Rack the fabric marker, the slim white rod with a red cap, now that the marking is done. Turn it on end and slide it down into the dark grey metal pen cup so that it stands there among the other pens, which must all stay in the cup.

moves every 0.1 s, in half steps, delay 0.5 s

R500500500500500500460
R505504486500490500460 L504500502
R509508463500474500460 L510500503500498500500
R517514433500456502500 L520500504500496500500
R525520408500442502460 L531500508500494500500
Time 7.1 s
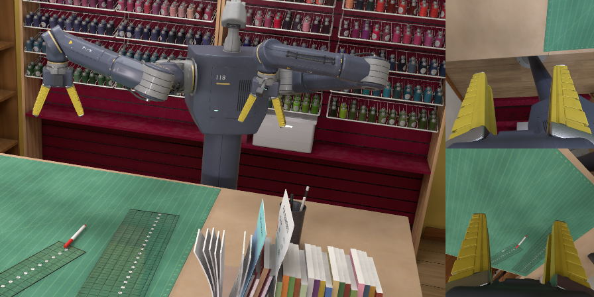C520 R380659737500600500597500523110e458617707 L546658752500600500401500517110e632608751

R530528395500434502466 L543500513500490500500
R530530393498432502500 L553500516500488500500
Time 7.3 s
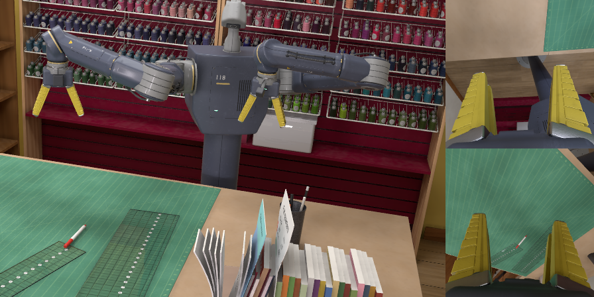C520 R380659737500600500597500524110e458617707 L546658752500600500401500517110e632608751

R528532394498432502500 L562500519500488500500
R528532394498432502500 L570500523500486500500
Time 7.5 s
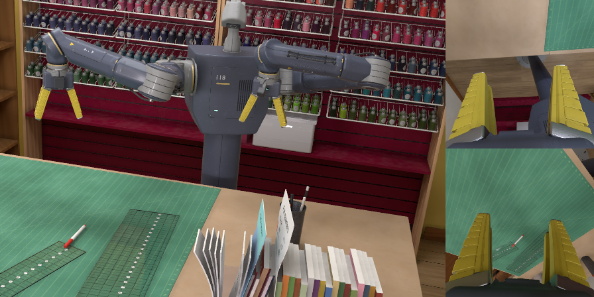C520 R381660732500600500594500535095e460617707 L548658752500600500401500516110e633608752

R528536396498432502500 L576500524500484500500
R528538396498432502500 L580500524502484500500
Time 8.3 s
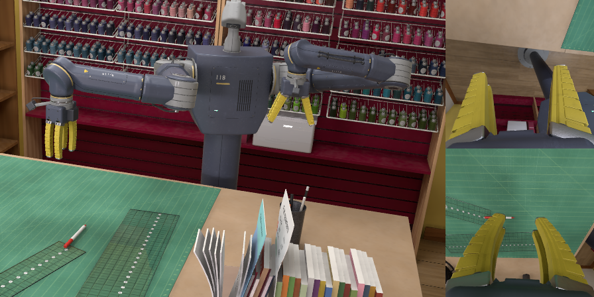C520 R393673688498600500523501597056e477624706 L574658760499600500400499497110e657611770

R518556422498430502500 L580500524500482498500
R517558427496430502500 L578500522500484498500
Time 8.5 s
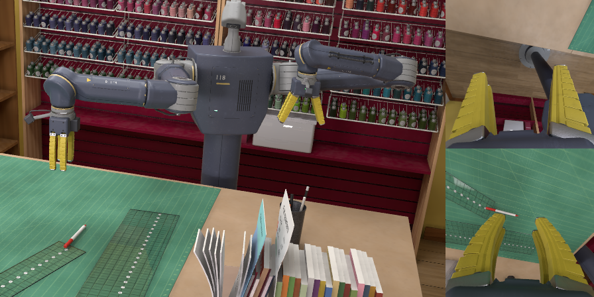C520 R396678677498600499497501600056e478626706 L583658763499600500400499491110e665612779

R515560437496430502500 L572500523500486498500
R514564443498430502500 L564500519500486498500
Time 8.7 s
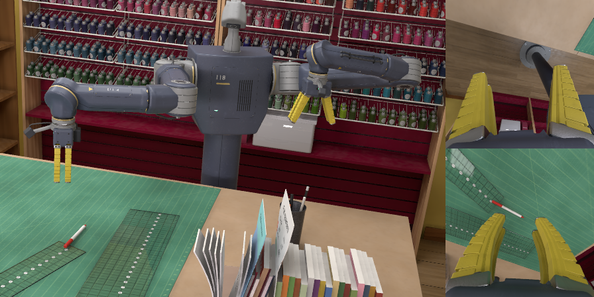C520 R398683667498600498472501596056e478628706 L593658766499600500401499484110e672614790

R511560455498436502500 L553500516502488498500
R506554467498444502500 L547500513502490498500
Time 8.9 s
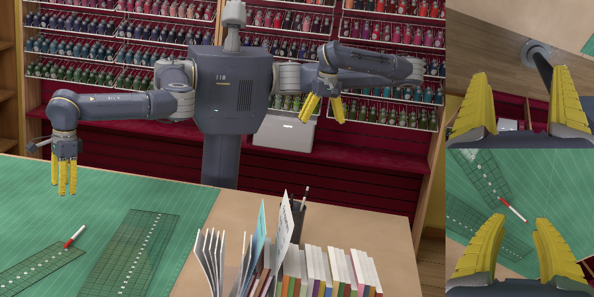C520 R401689659498600498449501586056e476631706 L601658769499600500403499477110e678616801

R502542478496454500500 L535500509500492498500
R501532488498466500500 L523498506
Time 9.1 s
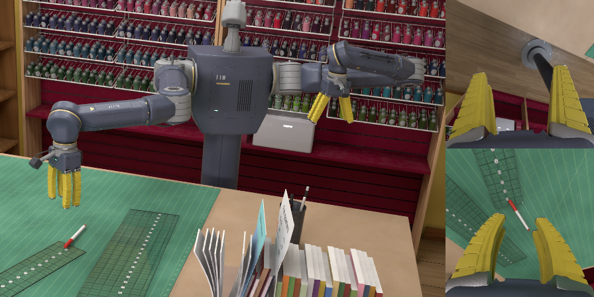C520 R403695651498600497429501570056e473634705 L610658771499600500404499472110e682618811

R500520494498480500500 L510500503
hold
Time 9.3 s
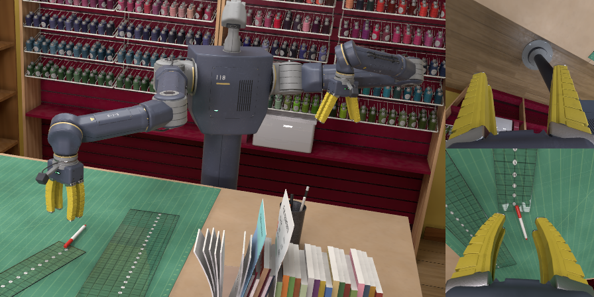C520 R404702646498600497413500550056e471637705 L616658773499600500406499467110e685620820

hold
L500500500
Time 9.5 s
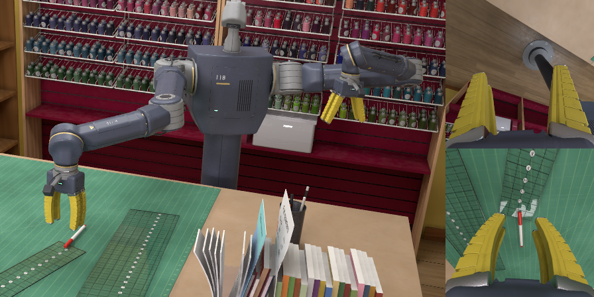C520 R405707643499600496405500532056e468640705 L621658775499600500407499464110e686621825

R500500500500500500466
R500508500
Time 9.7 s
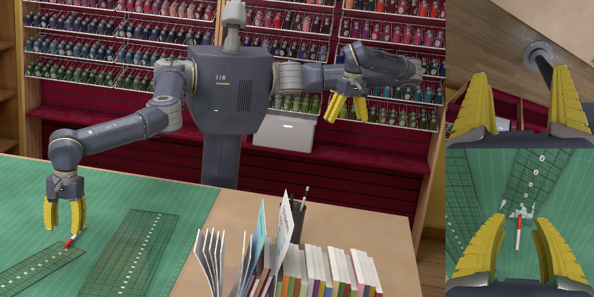C520 R405710642499600496402500522056e467641704 L623658775499600500407499463110e687622828

R498522500
R496536498
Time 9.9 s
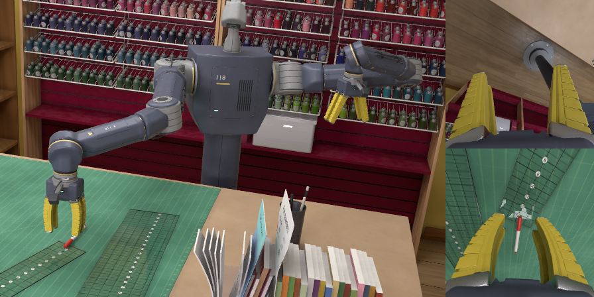C520 R405711641499600495402500520056e467642704 L623658775500600500407500463110e687622829

R496542498
R498542500
R498538500
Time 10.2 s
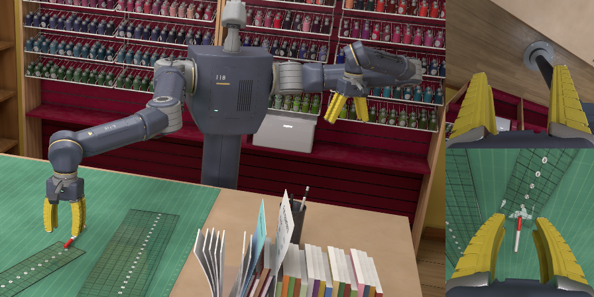C520 R405711641499600495402500520056e467642704 L623658775500600500407500463110e687622829

R500532500
R500526500
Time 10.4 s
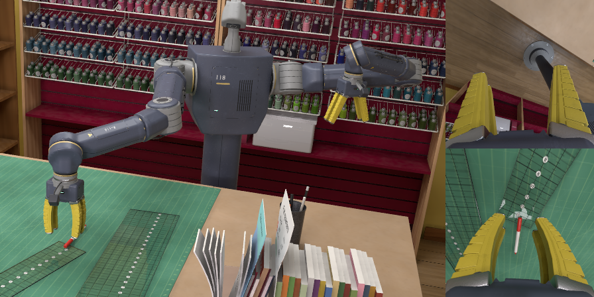C520 R405713641499600495402500520056e467643704 L623658775500600500407500463110e687622829

R500520500
R500514500
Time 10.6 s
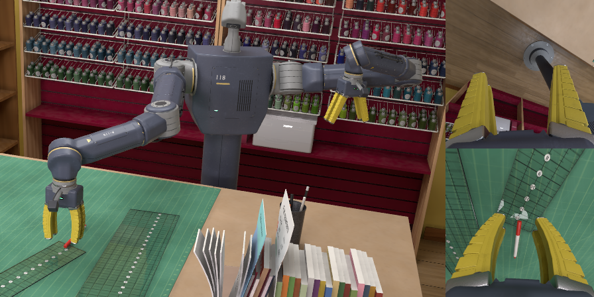C520 R405717641499600495402500520053e465646705 L623658775500600500407500463110e687622829

R500508500500502500484
L500500500
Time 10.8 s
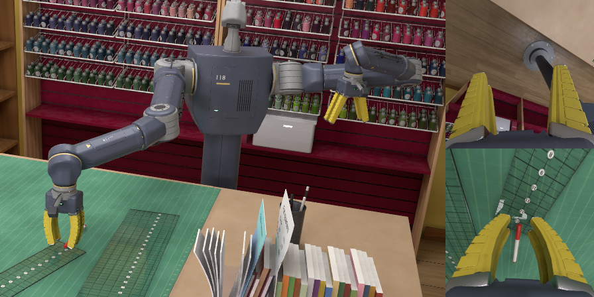C520 R405722641499600495402500520024e465650705 L623658775500600500407500463110e687622829

R500506500500500500500
hold
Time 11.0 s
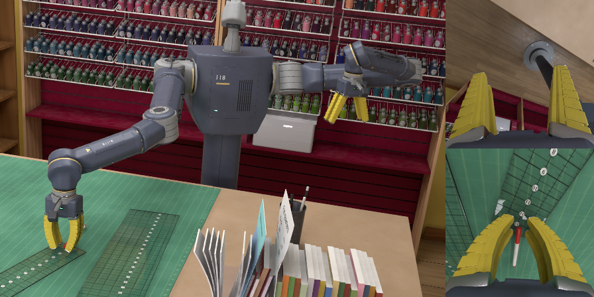C520 R405724641499600495402500520023e465651705 L623658775500600500407500463110e687622829

hold
hold
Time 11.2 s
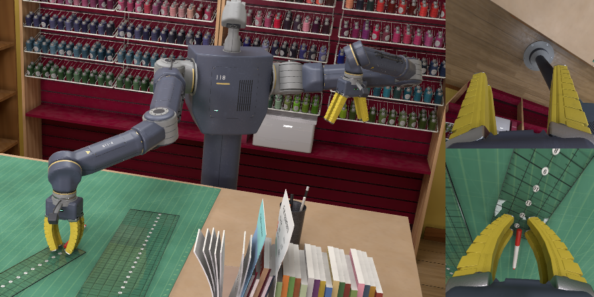C520 R405725641499600495402500520023e464652705 L623658775500600500407500463110e687622829

hold
R500494502500500500497
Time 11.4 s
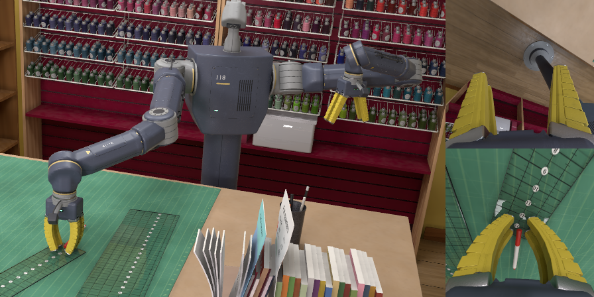C520 R405725641499600495402500521023e464652705 L623658775500600500407500463110e687622829

R500480500500500500505
R500462500
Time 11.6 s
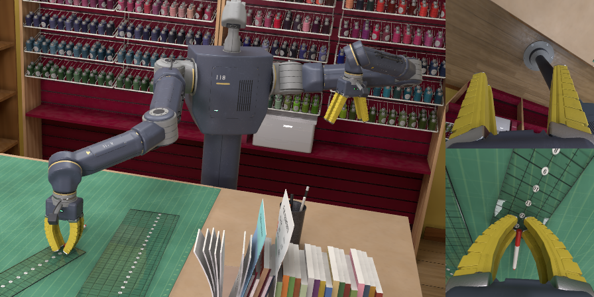C520 R405726641499600495402500520009e464652705 L623658775500600500407500463110e687622829

R500448500
R500456500e504464498
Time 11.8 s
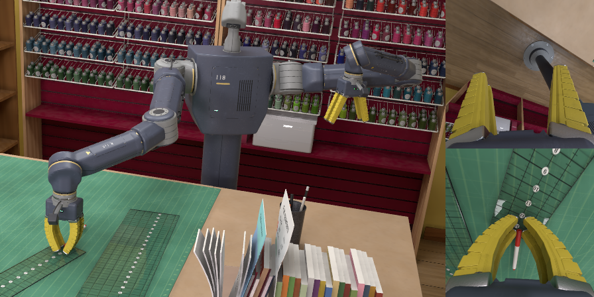C520 R405726641499600495402500520009e464652705 L623658775500600500407500463110e687622829

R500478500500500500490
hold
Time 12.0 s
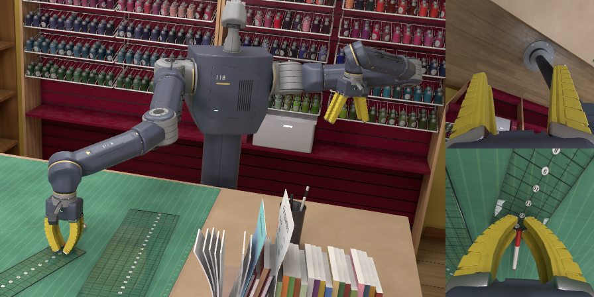C520 R405725641499600495402500520009e465652705 L623658775500600500407500463110e687622829

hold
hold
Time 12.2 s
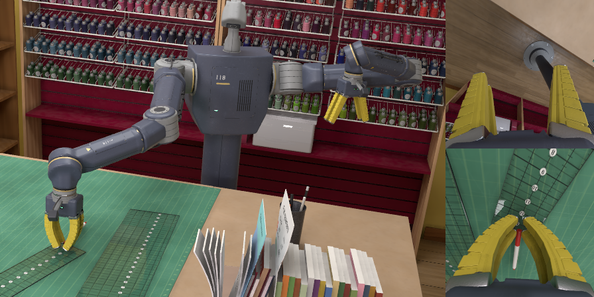C520 R405722641499600495402500520008e465649705 L623658775500600500407500463110e687622829

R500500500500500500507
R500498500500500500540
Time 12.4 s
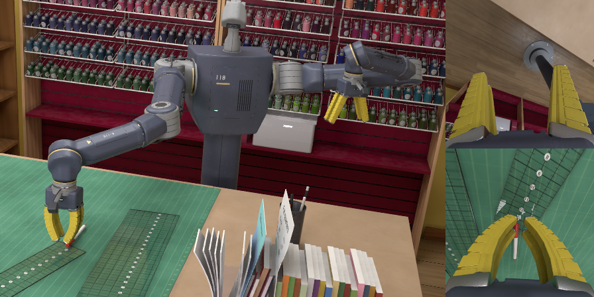C520 R405717641499600495402500520008e466646705 L623658775500600500407500463110e687622829

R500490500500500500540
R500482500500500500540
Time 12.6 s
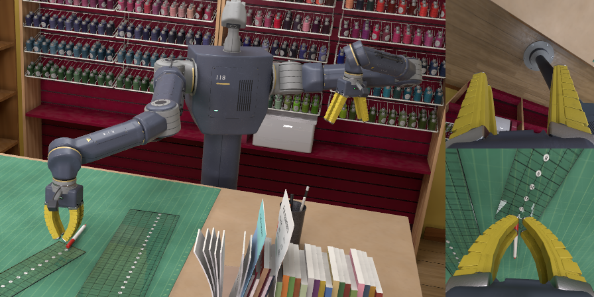C520 R405716641499600495402500521005e466645704 L623658775500600500407500463110e687622829

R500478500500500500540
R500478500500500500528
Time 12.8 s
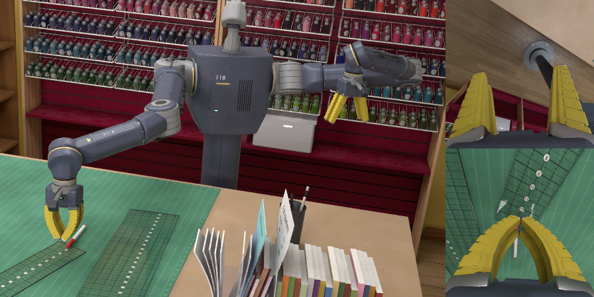C520 R405716641499600495402500520000e466645705 L623658775500600500407500463110e687622829

R500486500
hold
